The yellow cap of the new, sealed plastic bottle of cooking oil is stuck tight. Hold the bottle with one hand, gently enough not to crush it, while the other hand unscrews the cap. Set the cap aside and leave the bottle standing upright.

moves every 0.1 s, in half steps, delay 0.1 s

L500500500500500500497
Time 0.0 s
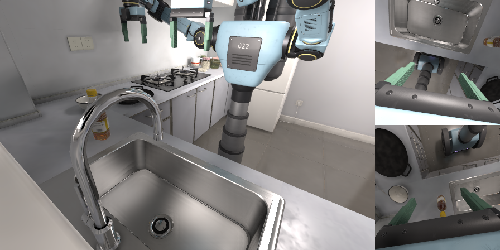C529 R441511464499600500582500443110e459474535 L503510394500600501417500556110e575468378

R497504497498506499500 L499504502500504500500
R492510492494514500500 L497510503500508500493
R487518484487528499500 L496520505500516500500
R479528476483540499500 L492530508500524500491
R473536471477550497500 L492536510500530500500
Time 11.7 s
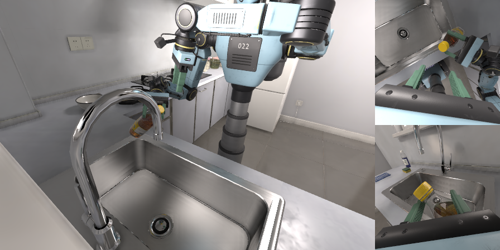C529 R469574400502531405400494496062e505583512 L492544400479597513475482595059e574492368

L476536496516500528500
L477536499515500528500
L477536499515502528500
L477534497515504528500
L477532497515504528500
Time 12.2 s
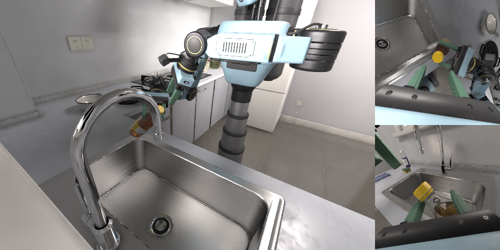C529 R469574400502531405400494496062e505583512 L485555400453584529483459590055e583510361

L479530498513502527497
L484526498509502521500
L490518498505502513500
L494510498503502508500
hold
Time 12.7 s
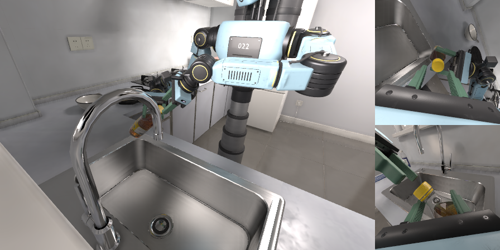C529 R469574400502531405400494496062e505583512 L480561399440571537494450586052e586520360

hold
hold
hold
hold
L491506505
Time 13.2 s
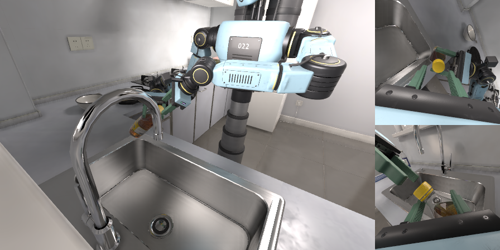C529 R469574400502531405400494496062e505583512 L480562399439570538495449586052e587521360

L485512509
L482520512
L479522513
L479520513
L483516510
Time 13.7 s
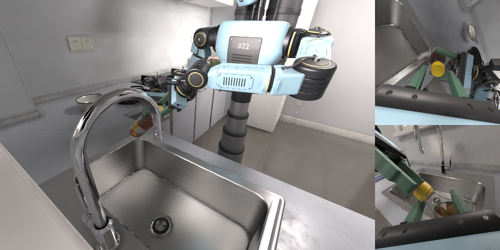C529 R469574400502531405400494496062e505583512 L477565401439570538495449586052e583523363

hold
hold
L500500500
L500500500500500500460
L500500500500500500460
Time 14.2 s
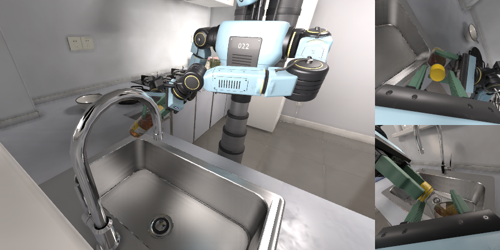C529 R469574400502531405400494496062e505583512 L474567403439570538495449586052e581524365

L500500500500500500460
L500500500500500500464
hold
hold
R500500500500500500500
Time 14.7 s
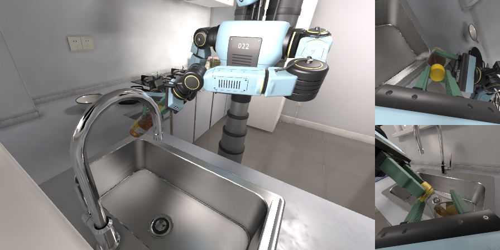C529 R469574400502531405400494496062e505583512 L474567403439570538495449586035e581524365

hold
R500500500499502497497
R499502502500502496500
R500500500500500500497
R500500500500500500497
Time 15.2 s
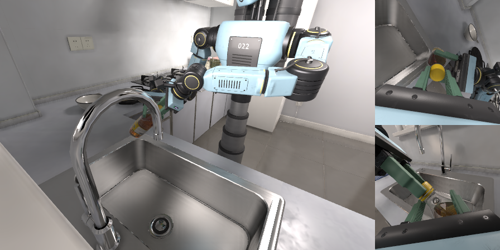C529 R469574400502531405400491496060e504583512 L474567403439570538495449586035e581524365

R498500499501502498497
R497502501500502496500
R497502501500502496540
R499502502500502496540
R500500500500502496540
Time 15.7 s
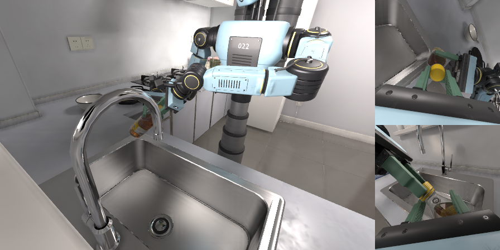C529 R469574400502531405401490495066e504583513 L474567403439570538495449586035e581524365

R500498500501500498529
R498498499500500500500
hold
L500498500499500497500
R500504506500502494500 L505488498496500494500
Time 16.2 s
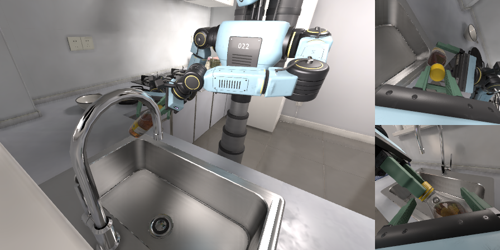C529 R469574400502531405400492496110e504583512 L474567403439570538495449586035e581524365

R500506511500502489500 L513476499494498489500
R504504512499502491500 L520462498491498481500
R510500508 L524452499489498478500
R520500504 L527448498488498478500
R530502500501500498500 L529450497488498478500
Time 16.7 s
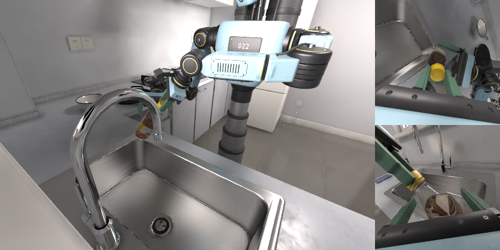C529 R470574402502531405400498497110e506583514 L479560402450581531487457589035e578514364

R536500496500502496500 L529456497486498477500
R542500492 L530464495486498477500
R548500488 L530472495487498475500
R552500485501500498500 L532476496487496475500
R553500483 L529482497485496474500
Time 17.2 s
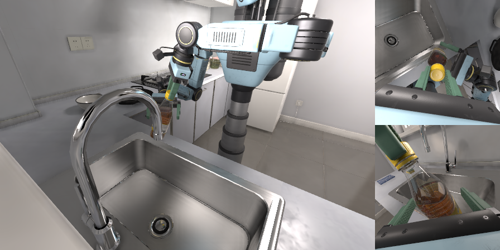C529 R480575401502531405400500498110e514585514 L487550401472594518477475594035e574499367

R553502483499502497500 L529488497484498476500
R550500484499502497500 L529494497486498477500
R547500485 L528498496487498479500
R538500487501500498500 L520500498490498483500
R525500491 L513500499492498488500
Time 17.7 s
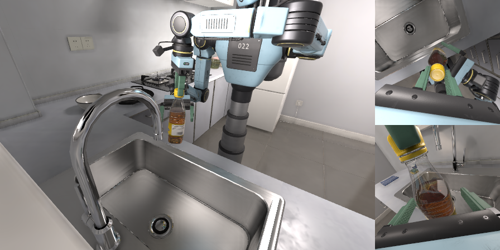C529 R494575396501531405400502499110e525586510 L495548400494600503471495596035e569492373

R512500496 L506498500
L503498499
R502500501
hold
R500500500
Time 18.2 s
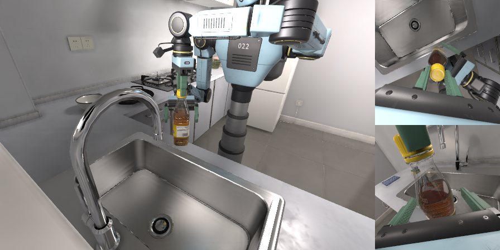C529 R498575395501531405400502499110e528586509 L497549400499600499470500595035e568491374

R500500500500500500497
hold
R500500500500500500497
hold
R500500500500500500497
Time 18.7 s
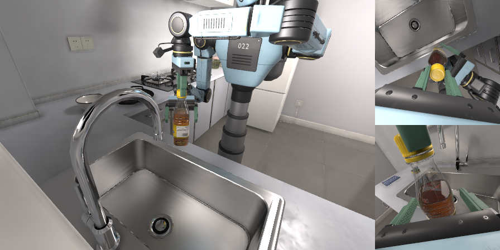C529 R498575395502531405400502499104e528586509 L497549400499600500470500595035e568491374

hold
R500500500500500500497
hold
R500500500500500500497
hold
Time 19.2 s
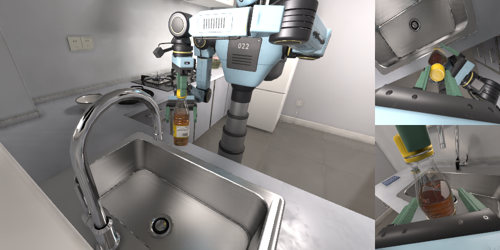C529 R497575395502531405400502499095e528586509 L497549400499600500470500595035e568491374

R500500500500500500497
hold
R502500501500500500497
hold
R500500500500500500497
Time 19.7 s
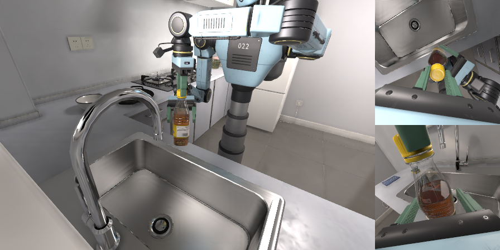C529 R498575395502531405400502499089e528586509 L497549400499600500470500595035e568491374

hold
R499500502500500500497
hold
R500498500500500500497
hold
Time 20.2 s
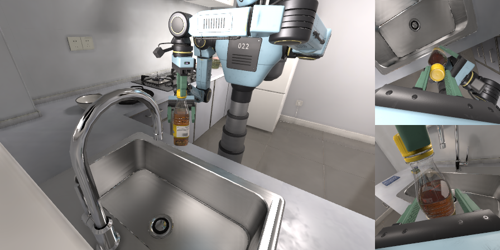C529 R497575395502531405400502499080e528586509 L497549400499600500470500595035e568491374

R500500500500500500497
hold
R502500501500500500497
hold
R500500500500500500497
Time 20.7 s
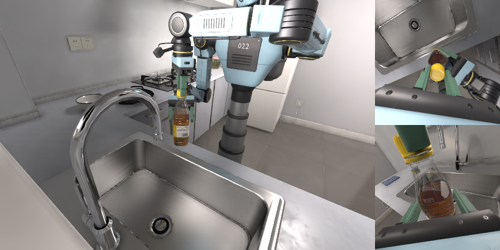C529 R497575395502531405400502499074e528586509 L497549400499600500470500595035e568491374

hold
R500500500500500500497
hold
R500500500500500500497
hold
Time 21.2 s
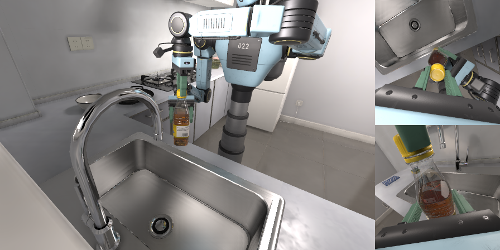C529 R497575395502531405400503499066e528586509 L497549400499600500470500595035e568491374

R500500500500500500497
hold
R502500501500500500497
hold
R500500500500500500497
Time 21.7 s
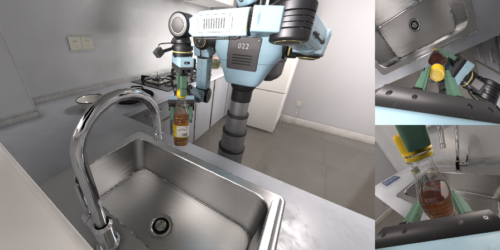C529 R498575395502531405400502499064e528586509 L497549400499600500470500595035e568491374

L500496500
R500500500500500500497
hold
R500500500500500500497
R500500500500500500497
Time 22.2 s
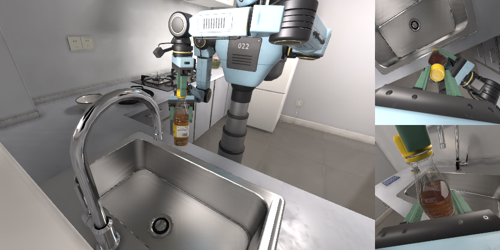C529 R497575395502531405400502499063e528586509 L497549400499600500470500595035e568491374

R500500500500500500497
R500500500500500500497
R500500500500500500497
R500500500500500500497
R502500501500500500497 L500496500501494498500
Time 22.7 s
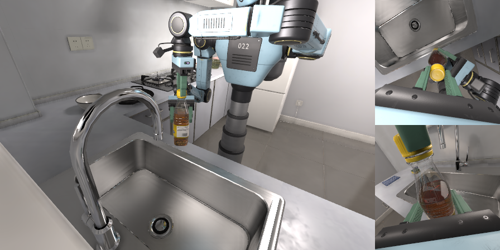C529 R497575395502531405400502499063e528586509 L497549400499600499470500595035e568491374

R502500501500500500497 L500496500501480498500
L500498500500462500500
R497500501501504498497 L499498502499446502500
R497500501501504498497 L500496500499432502500
L500496500499418502500
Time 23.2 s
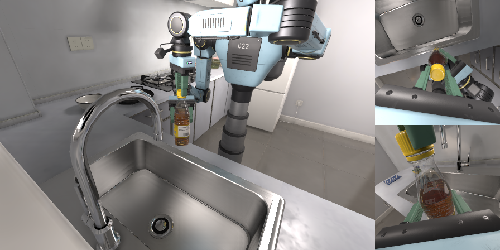C529 R498575395504530405400502496062e526586510 L497549400501600500445501583035e567490375

R496500498 L500498500498406504500e504484502
L500496500499400502500
L501496503501398503500
L499496502500396504500
L499498502498396504500e503480503
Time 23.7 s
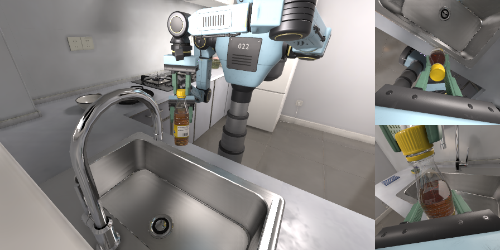C529 R497575395501530405400501499062e528586509 L497549400501600500400501508035e567487376

R503500499502500496497 L499496502500396504500
L499496502500396504500
R502500501502500496497 L498498499498396504500
R500500500502500496497 L498496499498398504500e504478506
L498496499498398506500
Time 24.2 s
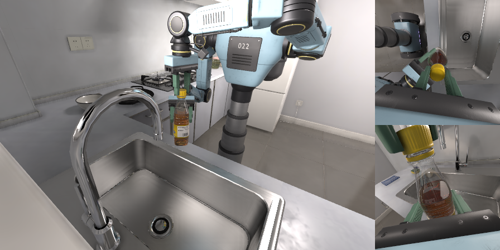C529 R497575395501530405400501499062e528586509 L497549400502600500431501428035e567484377

L498496499498396506500
R502500501501500498497 L498498499498396504500
R502500501501500498497 L498496499497396503500e502474512
L498496499497396503500
L498496499497396503500
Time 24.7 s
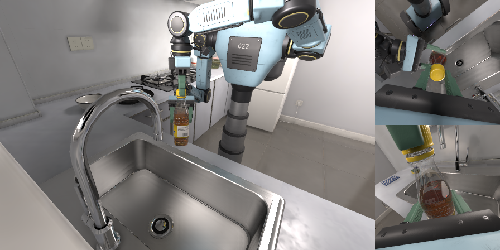C529 R497574395501530405400502499062e528586509 L497548400501600501531500405035e567477380

L499498497497396503500
L499496497497396503500e501470518
L499496497497396503500
R501500503501500498497 L499496497497396503500
R499500502501500498497 L501496498497398501500
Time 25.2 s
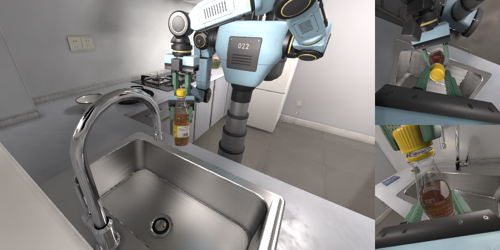C529 R498575395502531405400502499062e528586509 L497548400500600501596500473035e567471384

R499500502498500499497 L501496498497398501500
R499500502498500499497 L501496498497396501500
L501496498497402501500e499486513
L501496498500418500500
R499496502500502500497 L502498501500440500500
